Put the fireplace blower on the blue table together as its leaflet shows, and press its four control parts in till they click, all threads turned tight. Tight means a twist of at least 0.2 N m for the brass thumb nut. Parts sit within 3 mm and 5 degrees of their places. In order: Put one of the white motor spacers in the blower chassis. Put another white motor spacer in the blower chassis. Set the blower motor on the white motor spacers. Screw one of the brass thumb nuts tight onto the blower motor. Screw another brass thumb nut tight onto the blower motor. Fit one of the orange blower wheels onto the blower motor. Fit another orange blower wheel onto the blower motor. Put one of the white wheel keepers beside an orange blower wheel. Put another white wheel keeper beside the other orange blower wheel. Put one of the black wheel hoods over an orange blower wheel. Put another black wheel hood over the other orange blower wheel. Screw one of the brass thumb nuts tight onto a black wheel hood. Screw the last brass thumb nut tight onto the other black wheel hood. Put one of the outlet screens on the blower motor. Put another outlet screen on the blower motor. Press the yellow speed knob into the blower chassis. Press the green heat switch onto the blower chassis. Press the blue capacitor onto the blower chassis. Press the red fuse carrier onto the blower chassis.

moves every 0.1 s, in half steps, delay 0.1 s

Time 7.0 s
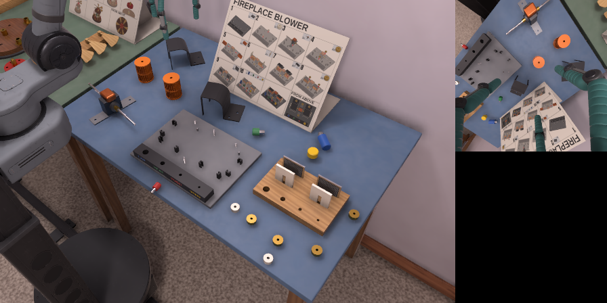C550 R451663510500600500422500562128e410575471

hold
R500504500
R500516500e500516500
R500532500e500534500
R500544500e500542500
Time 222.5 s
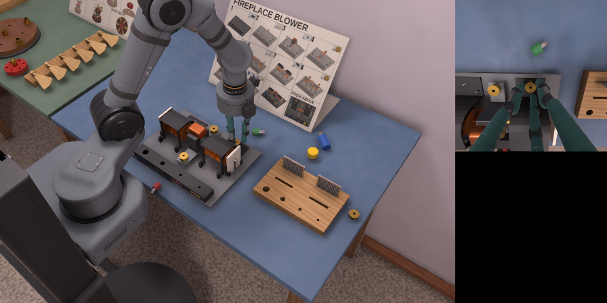C550 R495725453500600500598500520031e463607437

R500500500500386500500
R500500500501386503500
R502500501501386503500
R500500500502386501500
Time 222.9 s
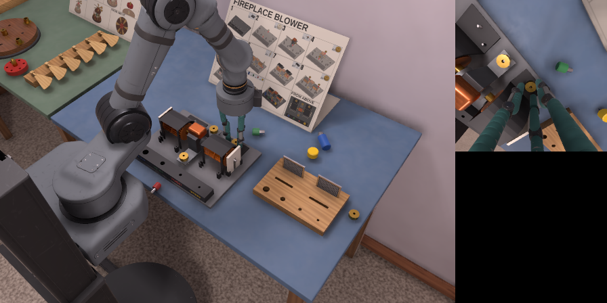C550 R495725453500600499556500583031e465606436

R500500500502386501500
R500500500500386500500
R500500500500386500500
R500500500501388503500
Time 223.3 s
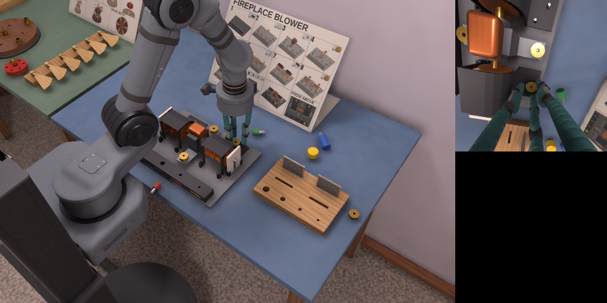C550 R495725453501600499462501593031e466605435

R500500500501388503500
R500500500501386503500
R500500500500386500500
R498500499500386500500
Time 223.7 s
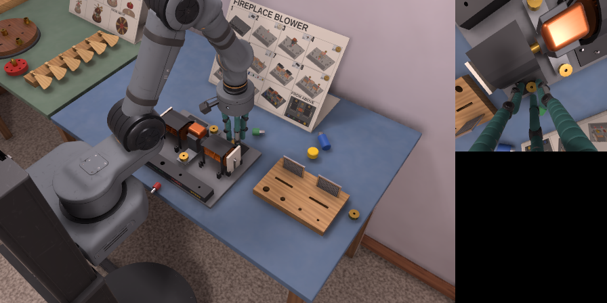C550 R495725453500600500405500531031e469604433

R498500499501386503500
R500502500501386503500
R502504501502386501500
R500506500500394500500
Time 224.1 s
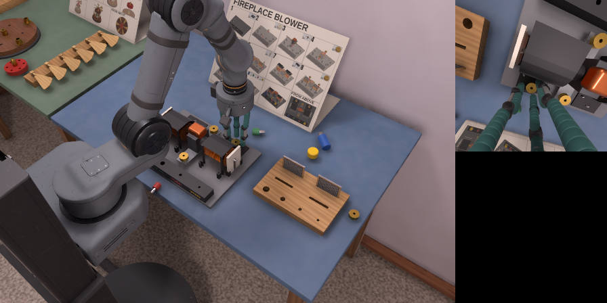C550 R495726453500600500415500447031e470604431

R500514500500434500500
R500518500500478500487
R500512500
hold
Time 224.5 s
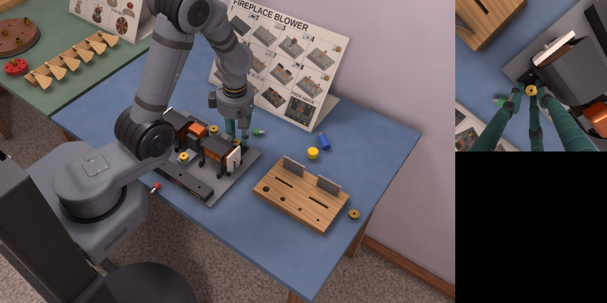C550 R495728453500600499443500418028e473605432

hold
hold
hold
R501500498500508500490
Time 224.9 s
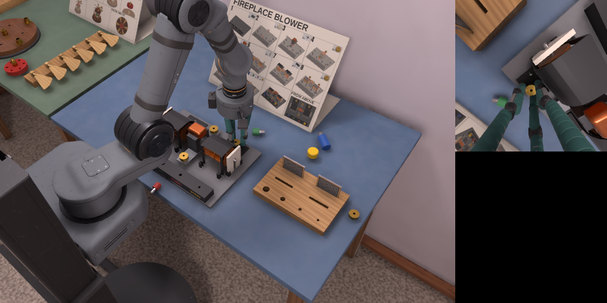C550 R495729454500600500443500418025e473606432

R501500498500548500500
R501500498500590500500
R501500498500610500500
R501500498500614500500
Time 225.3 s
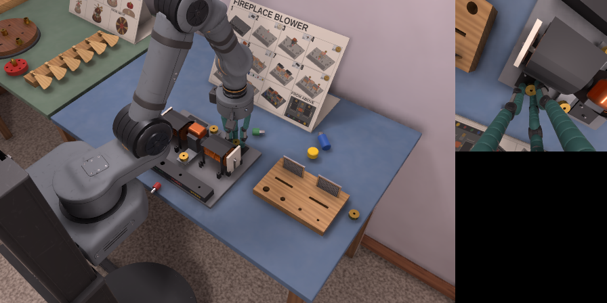C550 R495729454500600500412500452025e472606433

R501500498500612500500
R501500498500612500500
R503500499498612499500
R503500499498612499500
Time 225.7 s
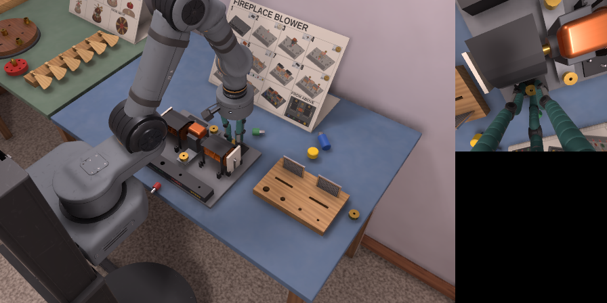C550 R495729453500600500406500535025e471606434

R503500499498612499500
R503500499498612499500
R503502499498612499500
R503502499499612497500
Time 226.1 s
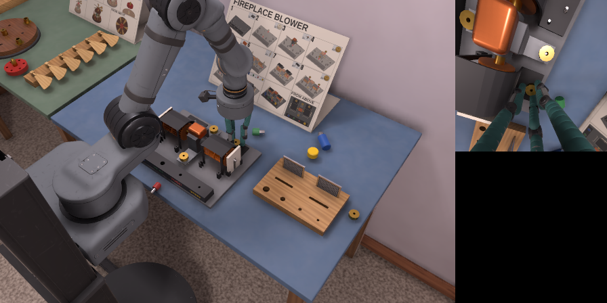C550 R495729454499600500466500594025e470606436

R503502499498612499500
R503502499498612499500
R503502497498610499500
R503502497498610499500
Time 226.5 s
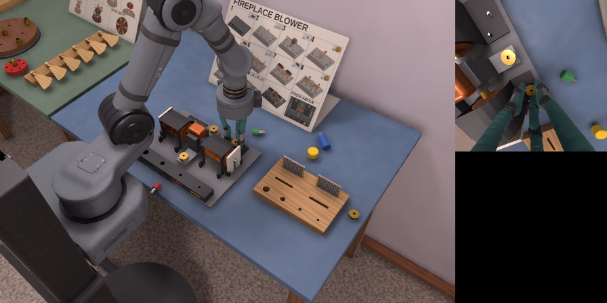C550 R495729454499600500548500588025e468607437

R503502497498612499500
R503502497498612499500
R503502497496612498500
R503502497496610500500
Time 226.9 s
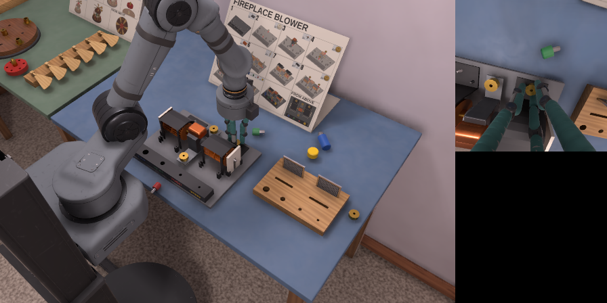C550 R495729454500600501595500532025e466608437

R503502497498590499500
R502502496498570499500
R502502496498562499500
R502502496498556499500
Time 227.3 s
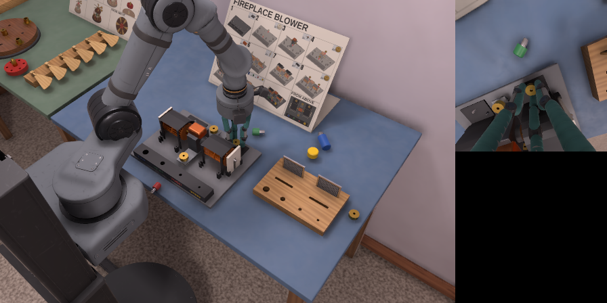C550 R495729454500600500592500461025e464609438

R502502496500536500500
R501502498500516500500
hold
hold
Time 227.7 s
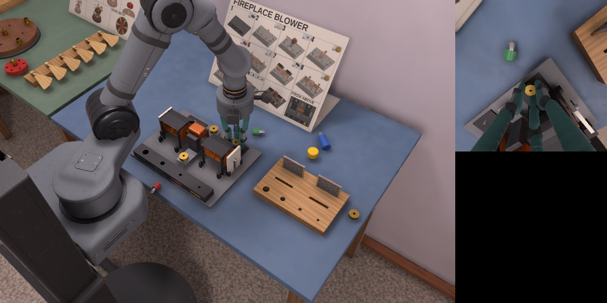C550 R495729454500600500582500442025e463609438

R501502498500518500500
R501502498500536500500
R503502499497544501500
R503502499497544501500
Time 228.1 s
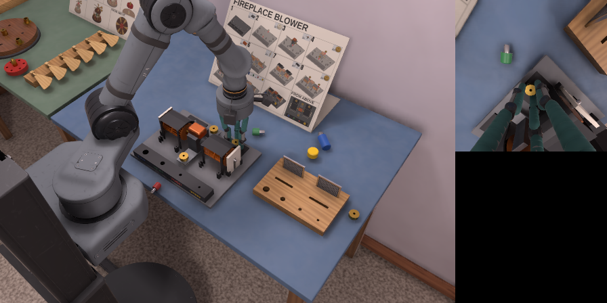C550 R495729454500600501571500430025e463609438

R503502499498530499500
hold
hold
R503500497500502500510
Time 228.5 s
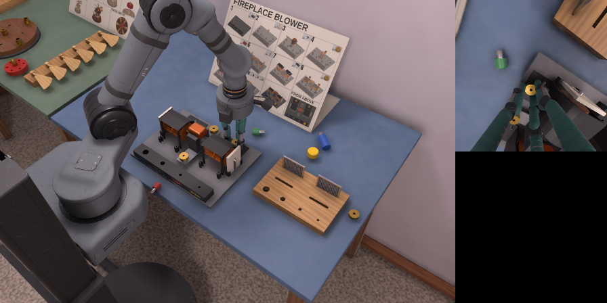C550 R495729454500600500559500419025e463609439

R503498497500502500506
hold
hold
hold
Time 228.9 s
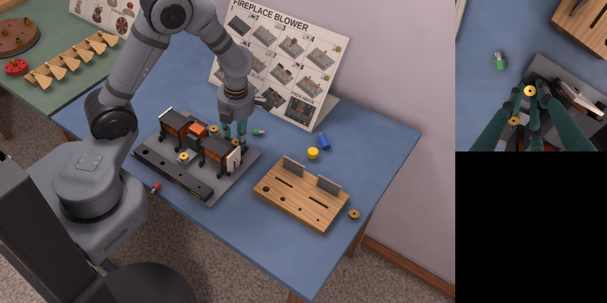C550 R495728453499600500558500418031e463609438

hold
hold
R499478502
R499450502
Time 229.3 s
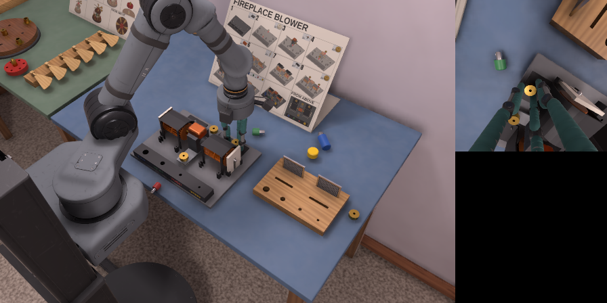C550 R495729453500600500558500419031e463609438

R502426501
R503416499
R501430498
R500454500
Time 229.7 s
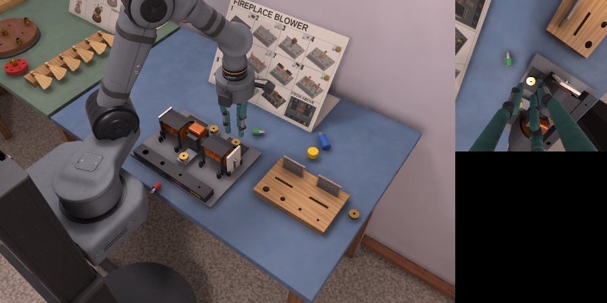C550 R495712453500600500558500419031e455603434

R500478500
R500494500
R500500500
hold
hold
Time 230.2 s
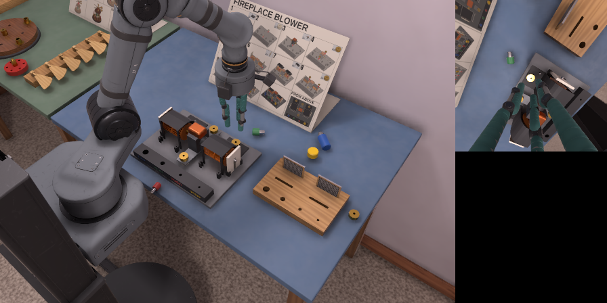C550 R495708453500600500558500419031e452601433

B500495500
B500486500
B501476500
B501466500
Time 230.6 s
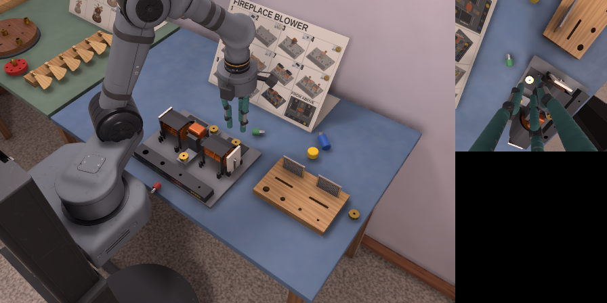C550 R498708451500600500558500419031e454601431

B500458500
B500451500
B500444500
B500439500
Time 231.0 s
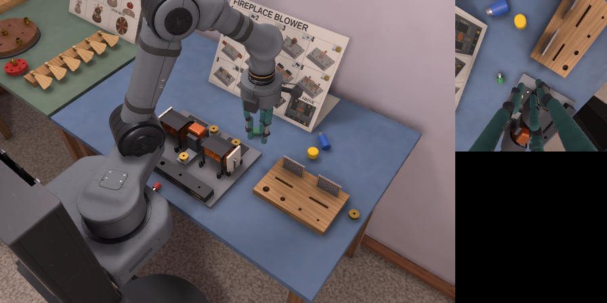C550 R513708439500600500558500419031e468601420

B501436500
B501434500
B500433500
B500434500
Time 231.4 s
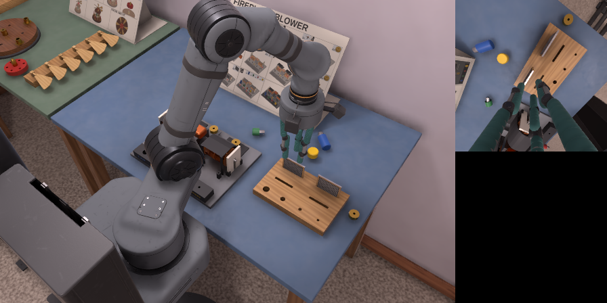C550 R536708421500600500558500419031e490601403

B500436500
B501440500
B501445500
B500452500
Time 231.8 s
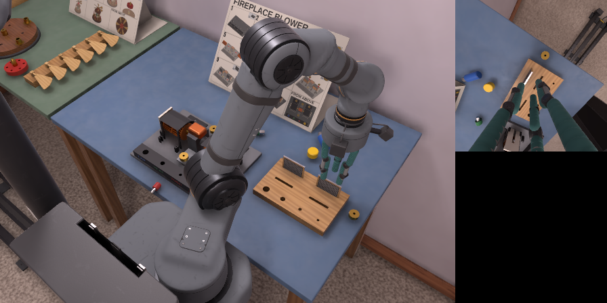C550 R558708404499600500558500419031e513601385

B500459500
B500467500
B500476500
B500487500
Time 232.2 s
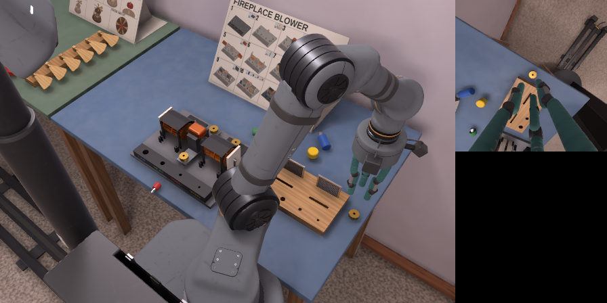C550 R572708393499600500558500419031e527601374

hold
hold
hold
hold
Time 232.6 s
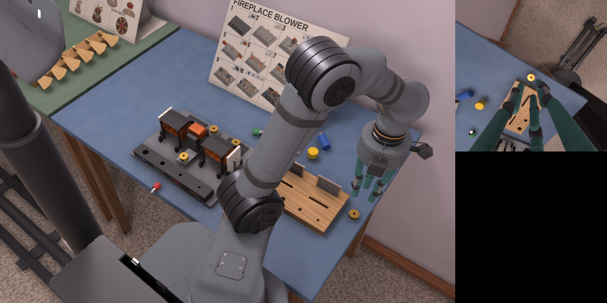C550 R572708392500600500558500419031e530601372

hold
hold
hold
R499520502500482500511
R498540504500462500500
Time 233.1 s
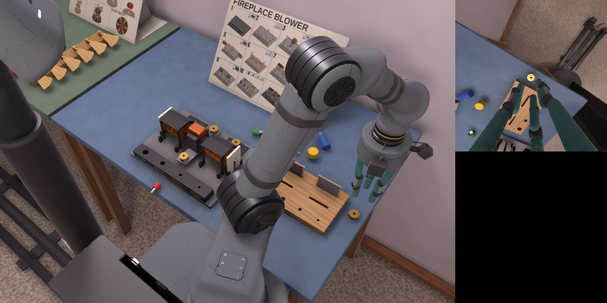C550 R573708392500600500558500419031e530601372

R498552504500440500500
R501554503501430498500
R499550502503448499500
R497542501502472501500
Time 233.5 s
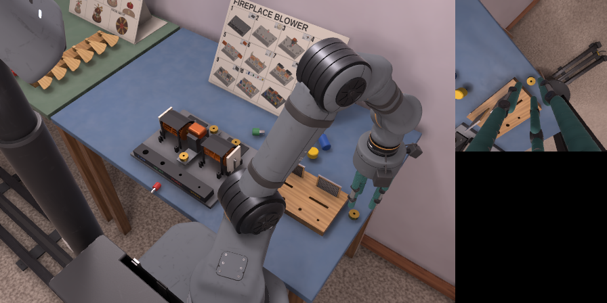C550 R573718393500600499586500449042e535604374

R500524500
hold
hold
R498500499
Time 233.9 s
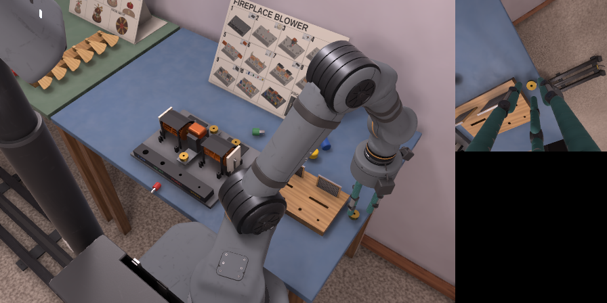C550 R573724393499600500592500460042e539607376

hold
R500500500
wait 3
R496516498
R493530495501498498500
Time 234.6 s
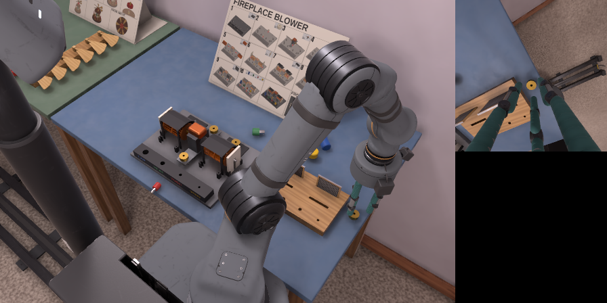C550 R572724393500600500592500460042e539606376

R495534496
R496530498500500500472
R498520499
R500508500
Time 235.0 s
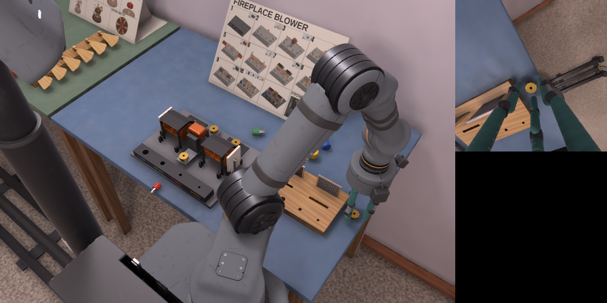C550 R571731392500600500592500460041e542609377

R500502500
hold
hold
hold
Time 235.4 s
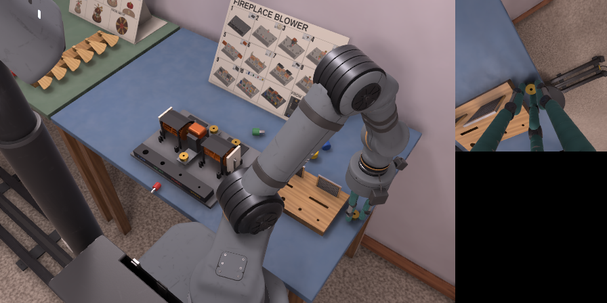C550 R571732392500600500592500460025e542610378

hold
hold
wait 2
R500472500
R498440504500496500500
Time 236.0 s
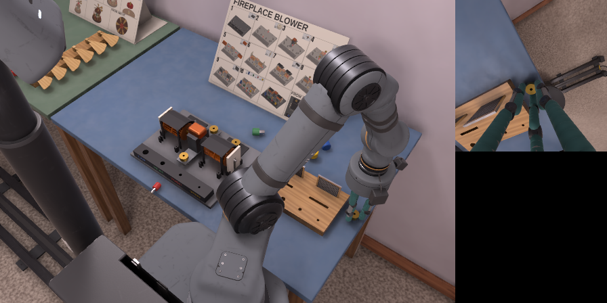C550 R571731392500600500592500460025e542610378

R486410512500486500500
R470394524500472500500
R447402543497454501500
R427424560497438501500
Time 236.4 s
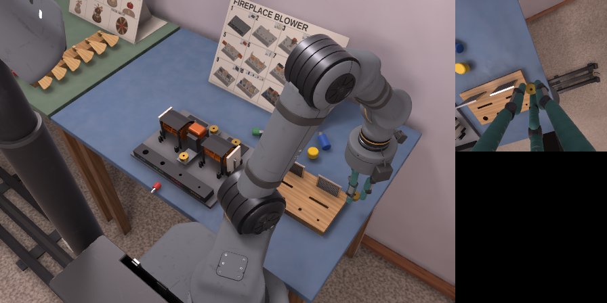C550 R567711396501600501597499475025e530602373

R413454572499422502500
R404476577499410502500
R405492575499404502500
R409504572501402503500
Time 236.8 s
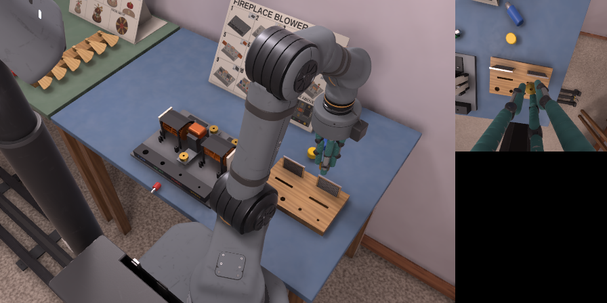C550 R550702409501600500596499526025e515598375

R413510567501402503500
R417512567501400503500
R420512566501400503500
R421512562501400503500
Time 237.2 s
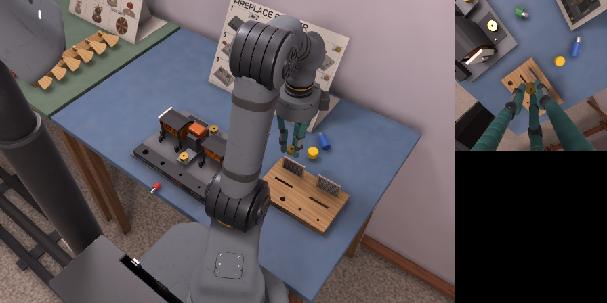C550 R529704426501600499544500590025e508599381

R422512560501400503500
R421512562502400501500
R418514565502400501500
R418514565501400503500
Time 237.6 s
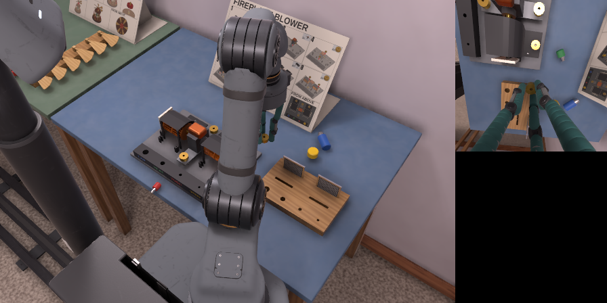C550 R512707440501600499470501595025e503602390

R415514568501402503500
R411514571501402503500
R405516575501404503500
R402518578501410503500
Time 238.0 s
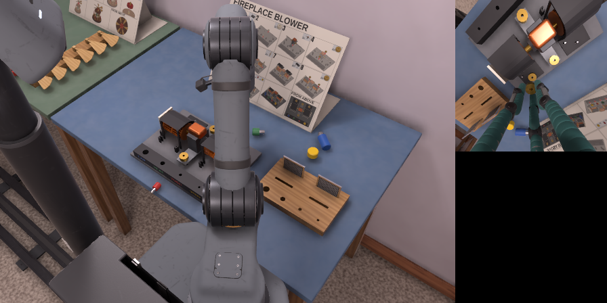C550 R493709455501600499413501549025e495608402

R402522578502424501500
R403526576502438501500
R408534574502456501500
R420544566504472502500
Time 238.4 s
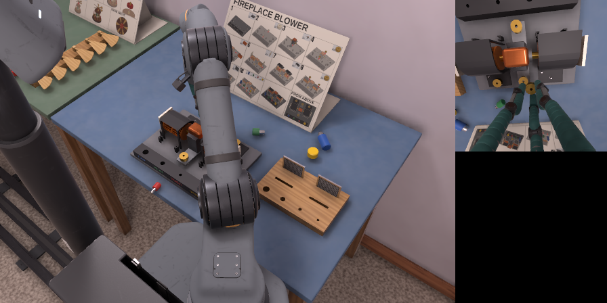C550 R472714471501600498400501497025e483621416

R452550542504486502500
R481546518
R498526506
R502508501
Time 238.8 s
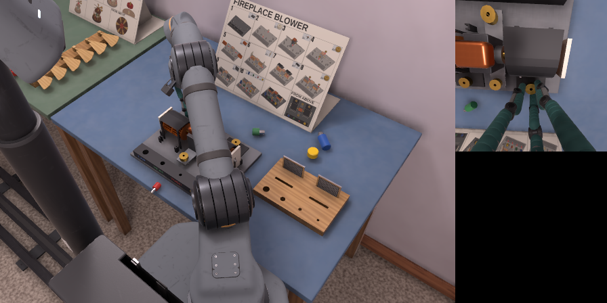C550 R462724479501600499401501488025e475635424

hold
hold
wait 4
R503500499499500502500
R503502499
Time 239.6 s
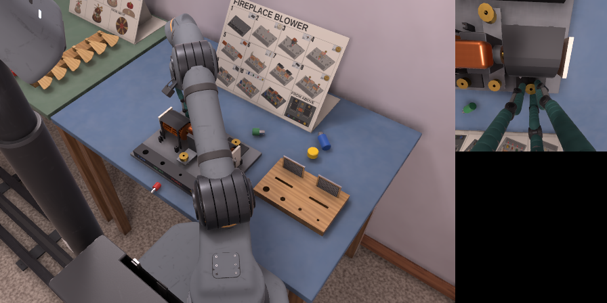C550 R463724479501600500401501488025e476635424

R500508500
R498512499
R498510499
R500506500
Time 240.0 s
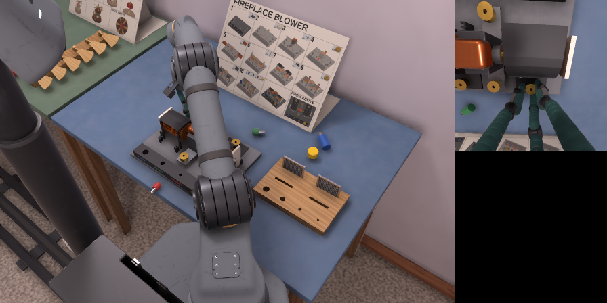C550 R463726479500600500401500488025e476636424

hold
hold
R500502500500540500500
R500502500500582500500
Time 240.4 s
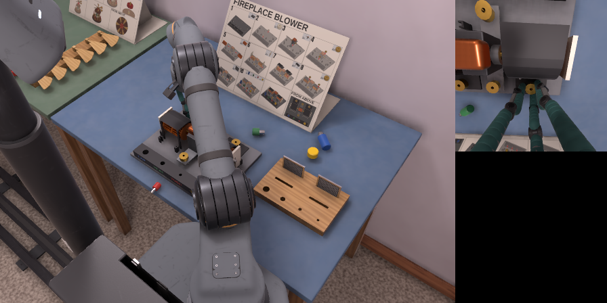C550 R463726479500600500401500488025e476636425

R500502500500598500500
R500502500500598500500
R500502500500596500500
R500502500500598500500
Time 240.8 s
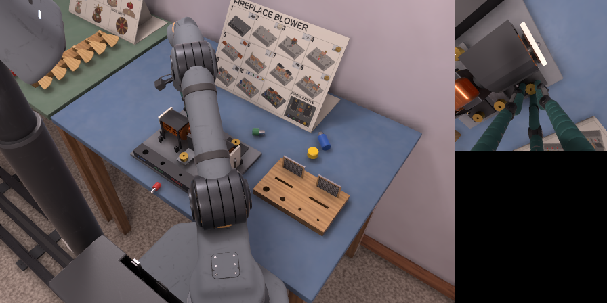C550 R463726479500600500416500554025e475635424

R500502500498598499500
R502502501498598499500
R501502503498598499500
R501502503500598500500
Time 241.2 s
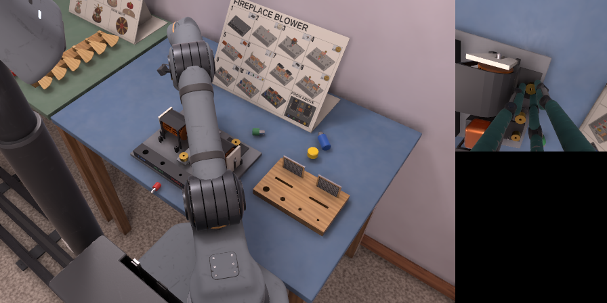C550 R463726479499600500475500597025e474635424

R501502503501598498500
R501502503499598497500
R501502503498598499500
R501502503501596498500
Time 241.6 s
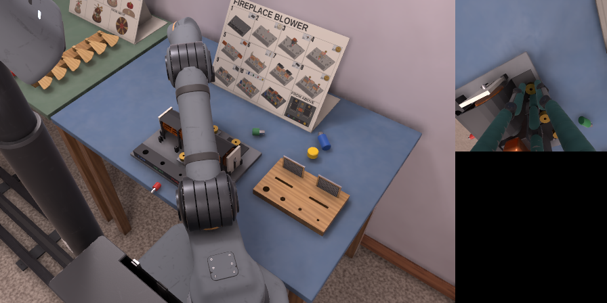C550 R463726478499600500539501592025e472636424

R501502503499596497500
R501502503499598497500
R501502503499598497500
R502502501501590498500e488508497
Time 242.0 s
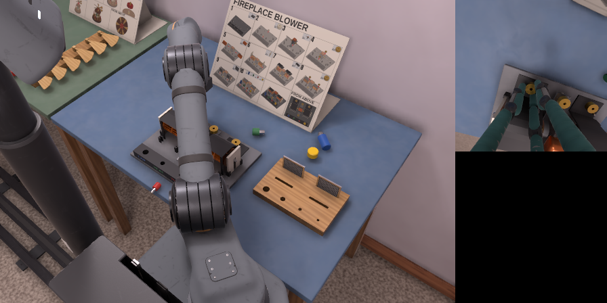C550 R463727479499600500595501532025e471636424

R502502501500556500500
R502502501500520500500
hold
hold
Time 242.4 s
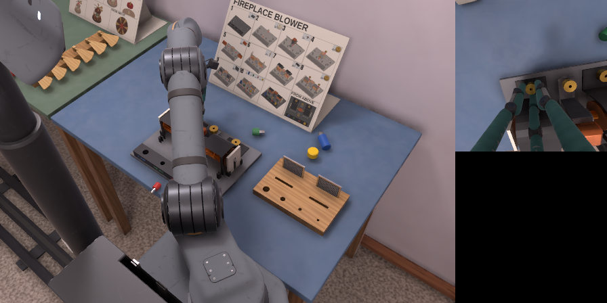C550 R463727479499600500599501489025e469637423

R502502501500500500510
R502502501500500500506
hold
hold
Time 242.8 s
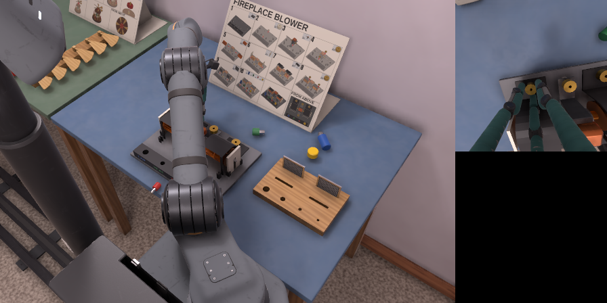C550 R463727479499600500599501489031e470637423

hold
R500494500
R500488500500492500500
R499486502500450500500
